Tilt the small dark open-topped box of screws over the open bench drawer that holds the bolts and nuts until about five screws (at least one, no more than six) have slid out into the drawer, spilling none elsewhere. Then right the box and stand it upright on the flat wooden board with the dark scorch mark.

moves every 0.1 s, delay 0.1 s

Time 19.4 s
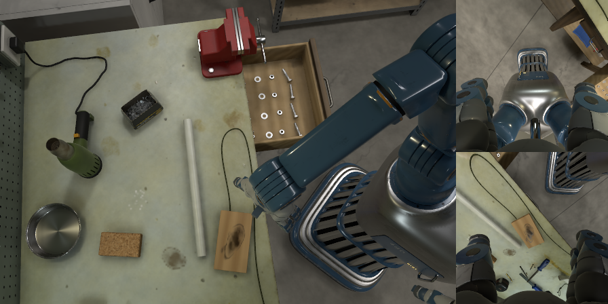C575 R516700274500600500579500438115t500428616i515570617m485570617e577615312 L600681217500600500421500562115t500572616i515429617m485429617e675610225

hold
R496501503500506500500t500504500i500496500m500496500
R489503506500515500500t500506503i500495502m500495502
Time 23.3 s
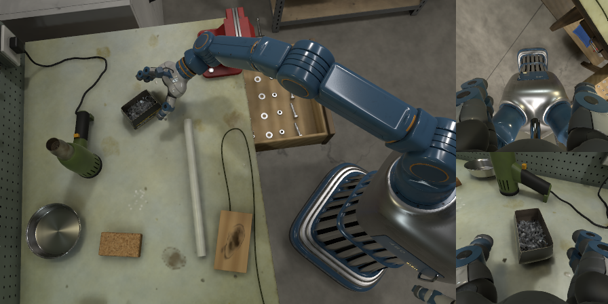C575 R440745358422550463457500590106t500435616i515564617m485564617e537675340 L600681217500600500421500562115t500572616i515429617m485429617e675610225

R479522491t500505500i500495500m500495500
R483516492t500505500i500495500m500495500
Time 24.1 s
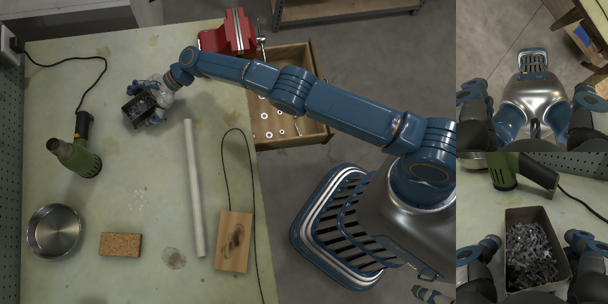C575 R431754354422550462456500590085t500446616i515553617m485555617e535697338 L599681217500600500421500562115t500572616i515429617m485429617e675610225

Rt500505500i500495500m500501500
Rt500505500i500495500
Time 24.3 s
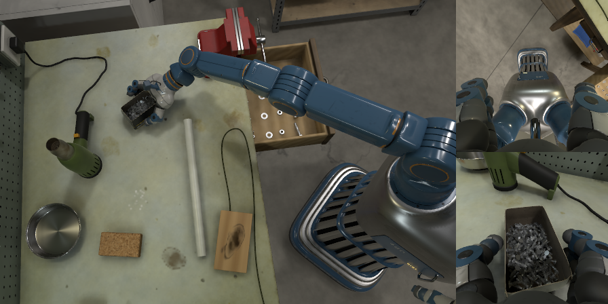C575 R431754354422550462456500590082t500449616i515550617m485556617e535697338 L599681217500600500421500562115t500572616i515429617m485429617e675610225

Rt500501500i500495500
Rt500499500i500495500
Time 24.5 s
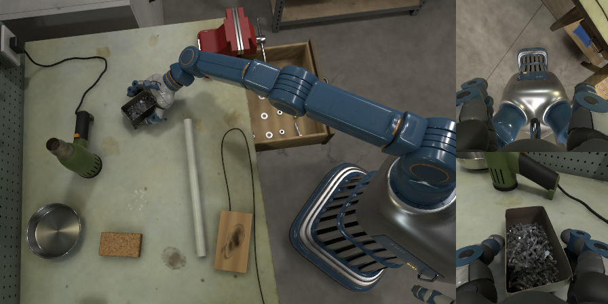C575 R431754354422550462456500590079t500450616i515548617m485557617e535697338 L599681217500600500421500562115t500572616i515429617m485429617e675610225

Ri500495500
Ri500495500
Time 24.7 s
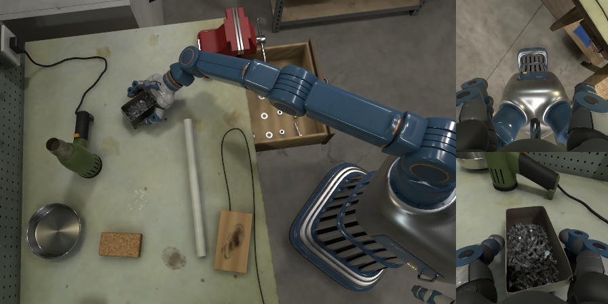C575 R431754354422550462456500590079t500450616i515545617m485557617e535697338 L599681217500600500421500562115t500572616i515429617m485429617e675610225

Ri500495500
Ri500495500
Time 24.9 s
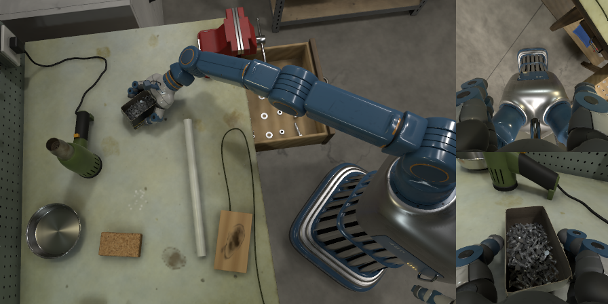C575 R431754354422550462456500590078t500449616i515543617m485557617e535697338 L599681217500600500421500562115t500572616i515429617m485429617e675610225

Ri500495500
Ri500495500
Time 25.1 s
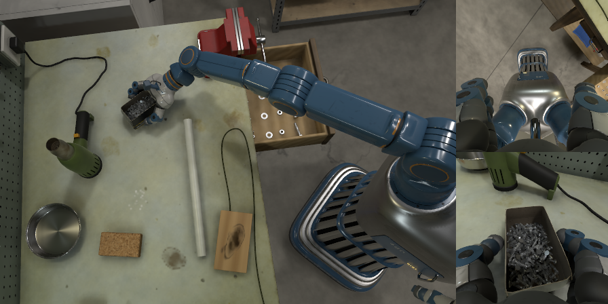C575 R431754354422550462456500590077t500449616i515540617m485557617e535697338 L599681217500600500421500562115t500572616i515429617m485429617e675610225

Ri500495500
Rt500509500i500494499m500493501
Rt500518498i500488497m500486501
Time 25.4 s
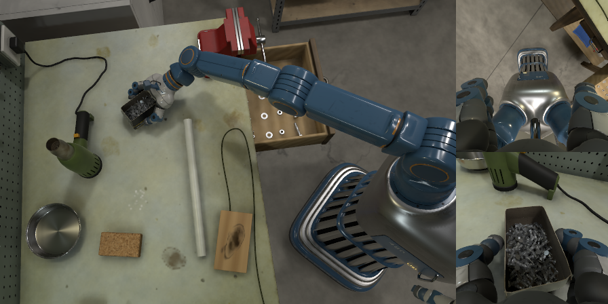C575 R431754354422550462456500590076t500449616i515538618m485557617e535697338 L599681217500600500421500562115t500572616i515429617m485429617e675610225

Rt500525496i500483495m500480500
hold
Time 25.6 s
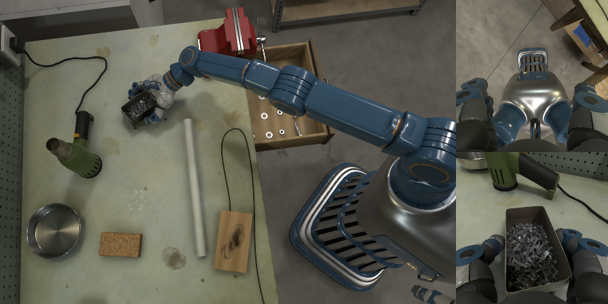C575 R431754354422550462456500590069t500452616i515538617m485550618e535697338 L599681217500600500421500562115t500572616i515429617m485429617e675610225

Rt500525494i500478493m500486498
Ri500478493m500490499
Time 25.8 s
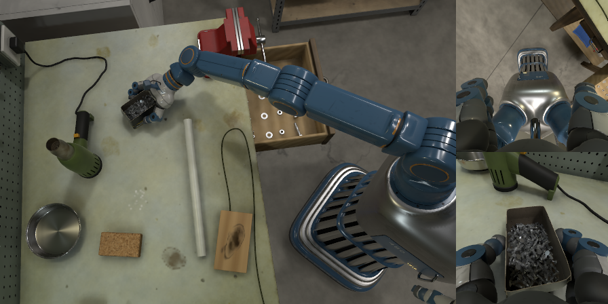C575 R431754354422550461456500590064t500454616i515538617m485545618e535697338 L600681217500600500421500562115t500572616i515429617m485429617e675610225

hold
hold
R502494500
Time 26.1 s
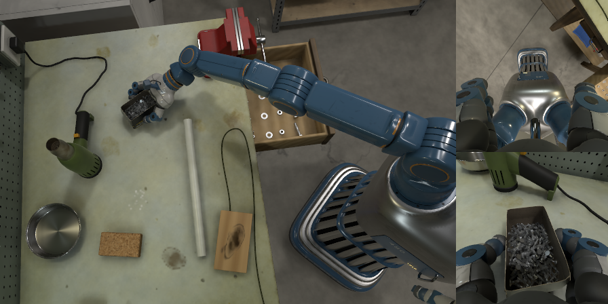C575 R431754354422550461456501590063t500455616i516537617m485544618e535697338 L600681217500600500421500562115t500572616i515429617m485429617e675610225

R504485500
R505472500
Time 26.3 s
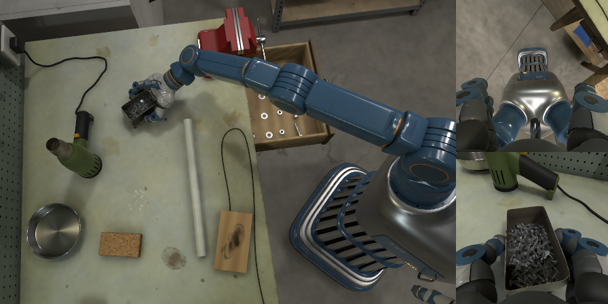C575 R432753354423551462456501590063t500455616i516537617m485544618e535695338 L599681217500600500421500562115t500572616i515429617m485429617e675610225

R510464501500499501500
R523462500499496500500
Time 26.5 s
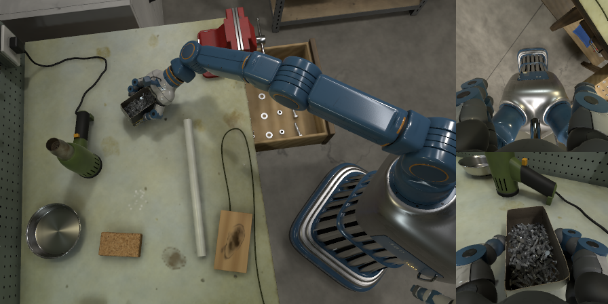C575 R433746354422550462456500590063t500455616i516537617m485544618e534687338 L599681217500600500421500562115t500572616i515429617m485429617e675610225

R536467499499492500500
R546478498500490500500
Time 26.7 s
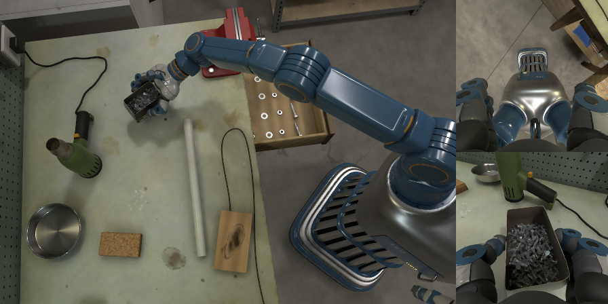C575 R439739354424550458452501588063t500455616i516537617m485544618e536677339 L599681217500600500421500562115t500572616i515429617m485429617e675610225

R551488498500488500500
R552492497500487500500
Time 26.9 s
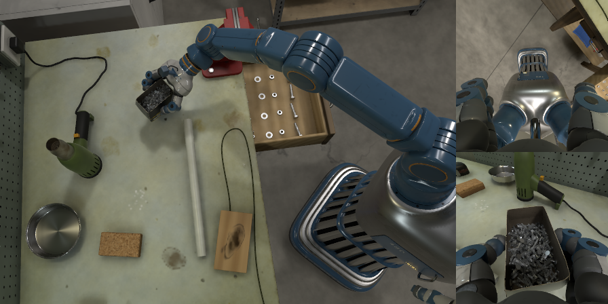C575 R450735354428550453445500584063t500455616i516537617m485544618e540667340 L599681217500600500421500562115t500572616i515429617m485429617e675610225

R552494497500487500500
R552494497500487500500
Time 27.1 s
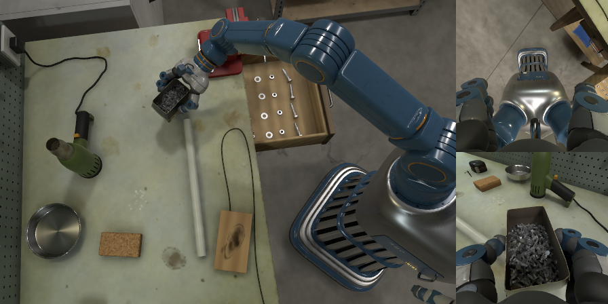C575 R461734353432550446438500578063t500455616i516537617m485544618e543660342 L599681217500600500421500562115t500572616i515429617m485429617e675610225

R552494497500486499500
R553495498500486499500
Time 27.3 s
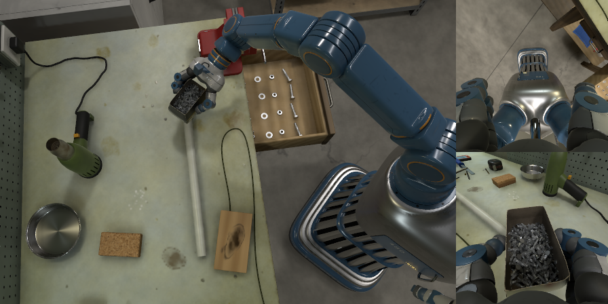C575 R472732352438550440430500572063t500455616i516537617m485544618e547655343 L599681217500600500421500562115t500572616i515429617m485429617e675610225

R553496499500487500500
R552497502500487500500
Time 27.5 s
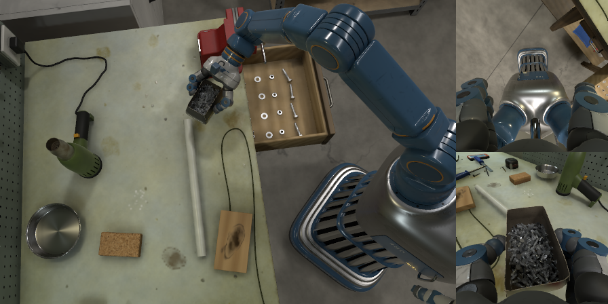C575 R484732351444551434423500564063t500455616i516537617m485544618e550652344 L599681217500600500421500562115t500572616i515429617m485429617e675610225

R552499505501487499500
R552502508501487499500
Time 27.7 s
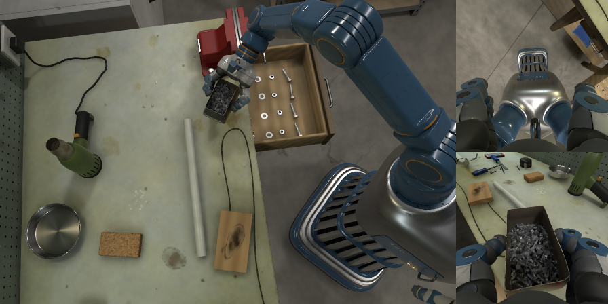C575 R495731351451551429418499557063t500455616i516537617m485544618e552649345 L599681217500600500421500562115t500572616i515429617m485429617e675610225

R552504510502487499500
R552505513503488499500e505501507
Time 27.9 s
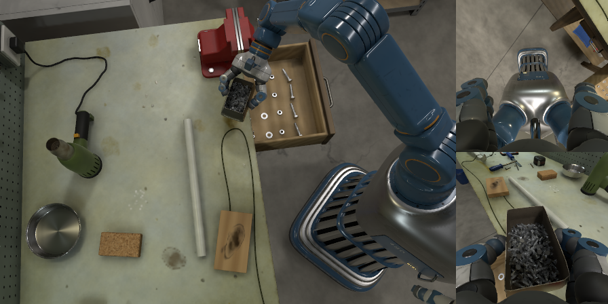C575 R506732353458552426413499549063t500455616i516537617m485544618e554648346 L599681217500600500421500562115t500572616i515429617m485429617e675610225

R551507516503488499500
R549509518504489499500
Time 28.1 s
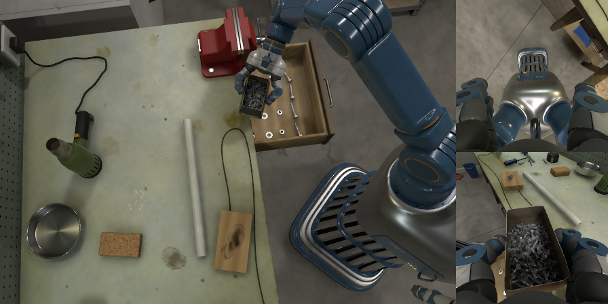C575 R518733356465554424409498541063t500455616i516537617m485544618e556647347 L599681217500600500421500562115t500572616i515429617m485429617e675610225

R548510520504489499500
R548511521504489499500
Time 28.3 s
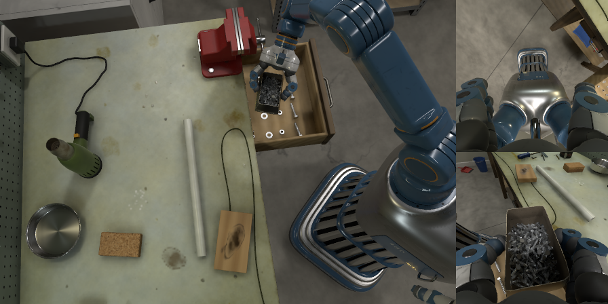C575 R528735359471557423406497533063t500455616i516537617m485544618e557648349 L599681217500600500421500562115t500572616i515429617m485429617e675610225

R547512521505489499500
R543517523507490499500
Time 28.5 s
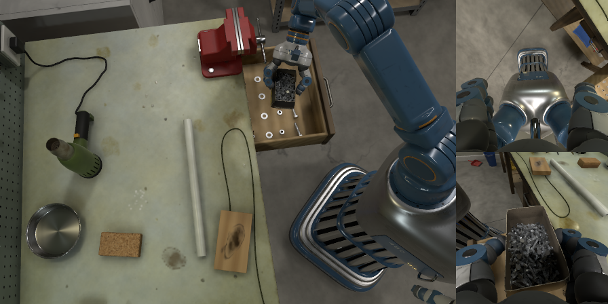C575 R538738364478559423403497525063t500455616i516537617m485544618e559650352 L599681218500600500421500562115t500572616i515429617m485429617e675610225

R536523525508491499500i499478493
R523531527511493499500
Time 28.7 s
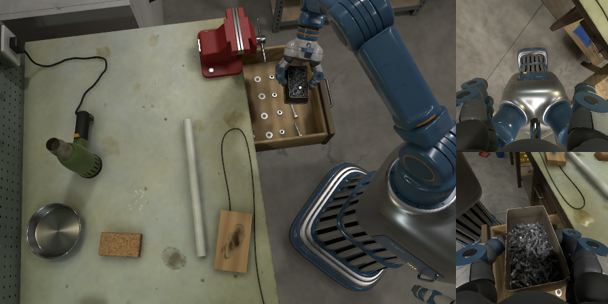C575 R548742369484564425402496517063t500455616i516537617m485544618e560652355 L600681217500600500421500562115t500572616i515429617m485429617e675610225

R509538528514495500500
R496541527515497500500
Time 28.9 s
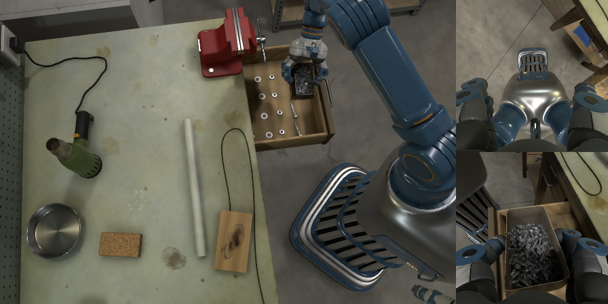C575 R552750375488570430401495512062t500455616i515537617m485544618e560656358 L600681218500600500421500562115t500572616i515429617m485429617e675610225

R489541525515499500500
R487537521513500501500
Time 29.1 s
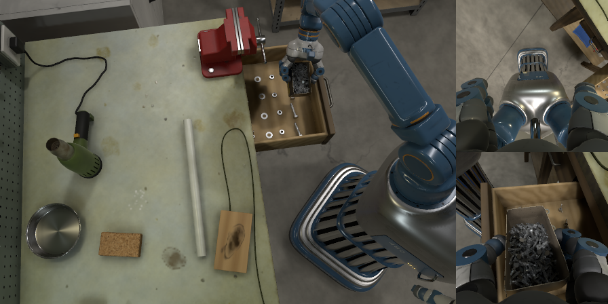C575 R550760381489578438401494510062t500455616i515537617m485544618e559661360 L599681218500600500421500562115t500572616i515429617m485429617e675610225

R488531517511500501500
R490523514509500501500
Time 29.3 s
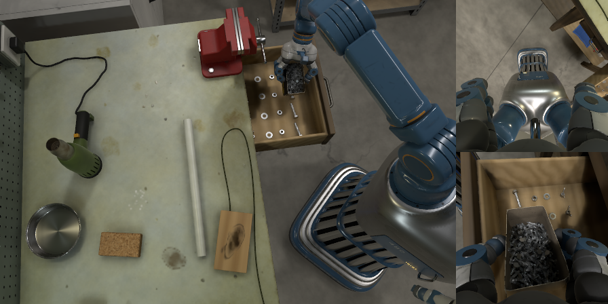C575 R548768385489583445401493509062t500455616i515537617m485544618e558666361 L599681218500600500421500562115t500572616i515429617m485429617e675610225

R493516510507501501500
R496508506
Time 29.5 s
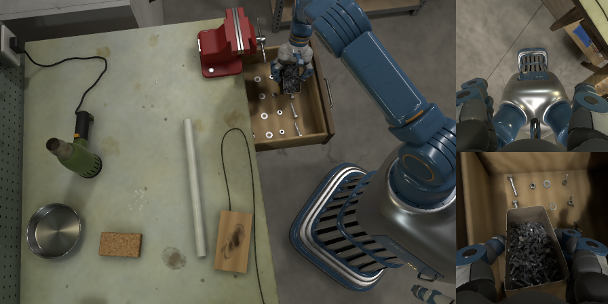C575 R546773388488586450401491508062t500455616i515537617m485544618e557669361 L599681218500600500421500562115t500572616i515429617m485429617e675610225

R499501502502500500500
hold
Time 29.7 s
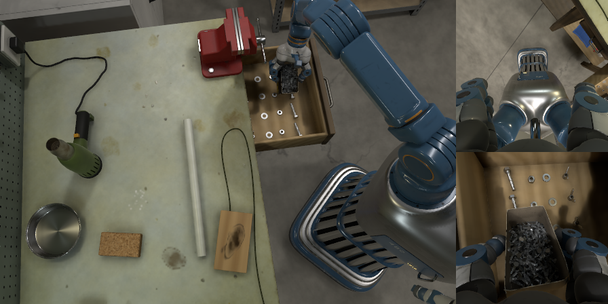C575 R545774389488587452401491509062t500455616i515537617m485544618e557671362 L599681218500600500421500562115t500572616i515429617m485429617e675610225

hold
hold
